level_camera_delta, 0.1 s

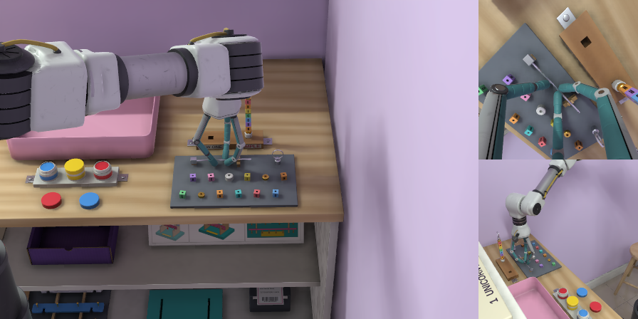R -58 1209 1383, 0 100 0, 94 0 34, 13, tips 0 -23 200, 7 4 200, -7 3 200. Base. Camera 1231, -1 66 75, 100 2 0

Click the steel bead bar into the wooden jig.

R500500500500500500495t500500500i495498498m504500500 B500500500
